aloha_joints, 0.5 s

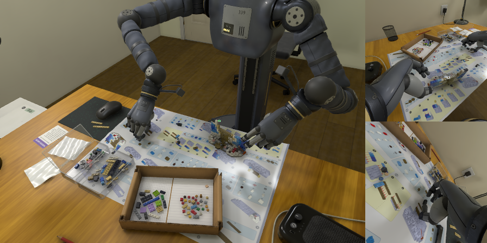R joints 87 23 -107 90 -141 55 -116, 635 -44 5, 19 -14 -97, 91 39 12, 14, tips 18 27 106, 17 67 108, 6 43 74, -10 40 66, -21 39 60. L joints 10 41 12 115 69 -82 24, 490 292 81, -2 -55 -83, -100 4 0, 31, tips 15 -24 125, 24 -70 125, 7 -70 125, -10 -40 66, -21 -39 59. Torso joints 547. Camera 1018 526 611, -56 -54 -64, -65 76 -7
[0.168, 0.718, 0.202, 2.001, 1.199, -1.423, 0.427, 0.32, 0.015, -0.024, 0.125, 0.024, -0.070, 0.125, 0.007, -0.070, 0.125, -0.010, -0.040, 0.066, -0.021, -0.039, 0.059, 1.513, 0.403, -1.864, 1.572, -2.453, 0.955, -2.024, 0.14, 0.018, 0.027, 0.106, 0.017, 0.067, 0.108, 0.006, 0.043, 0.074, -0.010, 0.040, 0.066, -0.021, 0.039, 0.060, 0.547]

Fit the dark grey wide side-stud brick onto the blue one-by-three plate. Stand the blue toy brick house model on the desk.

[0.096, 0.607, 0.335, 1.815, 1.449, -1.371, 0.285, 0.32, 0.015, -0.024, 0.125, 0.024, -0.070, 0.125, 0.007, -0.070, 0.125, -0.010, -0.040, 0.066, -0.021, -0.040, 0.059, 1.513, 0.403, -1.865, 1.574, -2.454, 0.957, -2.022, 0.14, 0.018, 0.027, 0.106, 0.018, 0.067, 0.108, 0.006, 0.043, 0.074, -0.010, 0.040, 0.066, -0.022, 0.039, 0.060, 0.547]
